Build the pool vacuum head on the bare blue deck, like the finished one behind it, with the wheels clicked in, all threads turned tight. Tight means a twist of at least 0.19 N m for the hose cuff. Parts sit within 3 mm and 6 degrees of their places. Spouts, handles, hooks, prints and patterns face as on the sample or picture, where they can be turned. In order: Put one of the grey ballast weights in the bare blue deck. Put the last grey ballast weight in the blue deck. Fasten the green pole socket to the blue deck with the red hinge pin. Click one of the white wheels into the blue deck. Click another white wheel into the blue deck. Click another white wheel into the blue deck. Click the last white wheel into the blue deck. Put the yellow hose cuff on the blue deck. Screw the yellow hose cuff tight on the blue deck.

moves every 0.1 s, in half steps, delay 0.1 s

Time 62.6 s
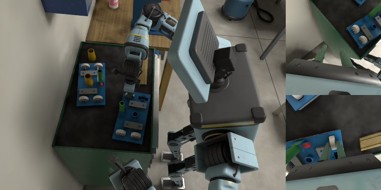C557 R503747408500600500516500599028e524678481 L492728311467582546582501558044e565690232

hold
hold
hold
R500480500
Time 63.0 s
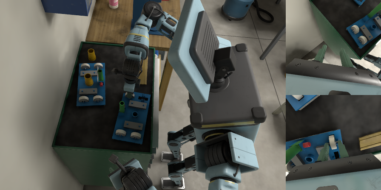C557 R503747408500600500516500599030e524678481 L492728311466582546582501558044e566690232

R502458504500500500512
R507450526500498500500
R514456551
R521466581500496498500e557490568
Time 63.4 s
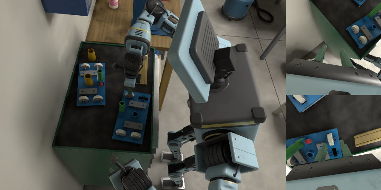C557 R504739412500600500515500599042e526675483 L492728311466582546582501558044e566690232

R524476599
R528486607500496500500
R528492609500494500500
R528496609e591528572
